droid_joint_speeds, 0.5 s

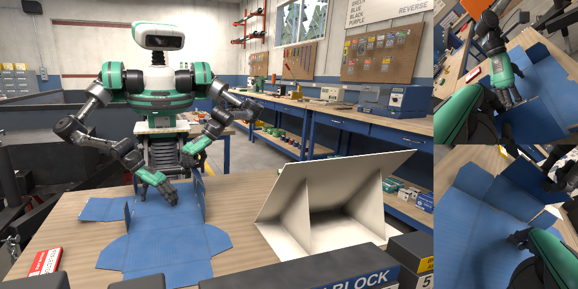R joints 45 35 -60 93 68 -55 -29, 464 -31 814, 1 1 -100, 32 95 2, 96, tips 15 -10 123, 21 106 124, 4 112 124, -12 107 121, -28 103 103. L joints 56 44 -57 96 89 -67 -41, 476 91 919, -1 -3 -100, -16 99 -3, 0, tips 17 -34 106, 19 -51 108, 6 -45 63, -10 -43 56, -22 -41 51. Torso joints 293. Base. Camera 1259 -1 1252, -93 22 -29, 23 97 0

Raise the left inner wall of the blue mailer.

[0.00, 0.00, 0.00, 0.01, 0.00, 0.00, 0.01, 0.07, 0.002, 0.001, 0.000, 0.000, 0.000, 0.000, 0.002, -0.011, 0.000, 0.000, 0.000, 0.000, 0.000, 0.000, 0.000, 0.02, -0.09, -0.05, -0.01, -0.10, 0.01, 0.09, 1.00, -0.003, 0.012, 0.007, -0.008, -0.029, 0.021, 0.000, 0.000, 0.000, 0.000, 0.000, 0.000, 0.000, 0.000, 0.000, 0.000, 0.000, 0.000, 0.000]
